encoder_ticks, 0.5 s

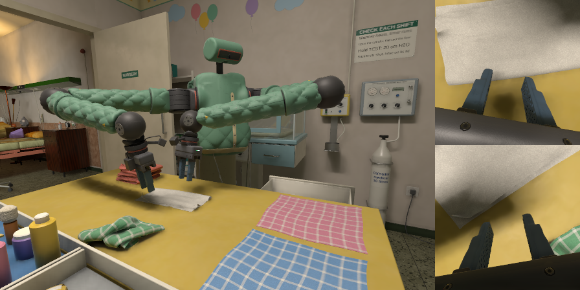R joints 95 75 -106 123 94 -77 -76, 588 -385 895, -10 15 -98, 84 54 0, 40. L joints 91 6 -101 115 77 -73 54, 514 -252 896, 10 -16 -98, -85 -53 0, 39. Torso joints 647. Base. Camera 1330 -298 1143, -97 20 -16, 21 98 -2
3124,2899,842,3448,3122,1176,1186,40,3085,2114,894,3355,2924,1221,2661,39,647,0,0,2048

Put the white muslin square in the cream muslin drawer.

3098,2837,812,3449,3109,1194,1051,40,3051,2073,868,3348,2844,1199,2904,39,657,0,0,2048
